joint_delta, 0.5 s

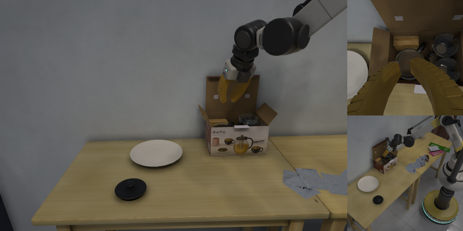R joints -35 37 132 -13 63 -154, 632 362 213, 49 10 -86, 21 -98 0, 17. Torso joints 91. Camera -179 553 475, 93 0 -36, -1 -100 -3

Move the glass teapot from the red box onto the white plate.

R509567549504497491499
